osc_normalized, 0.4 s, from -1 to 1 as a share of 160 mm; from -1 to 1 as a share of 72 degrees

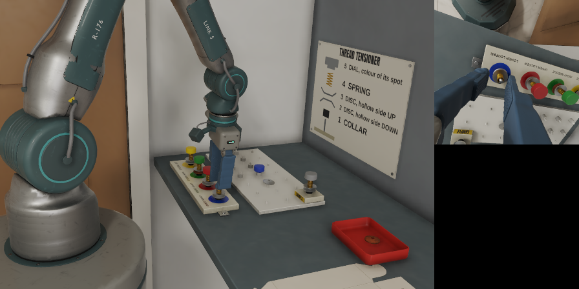R 422 -163 69, 10 9 -99, 75 64 13, 32. Base. Camera -549 -507 517, 89 32 -33, 34 -94 2

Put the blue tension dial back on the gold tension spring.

[0.011, -0.002, 0.055, 0.000, 0.000, 0.000, 0.30, 0.000, 0.000, 0.000]
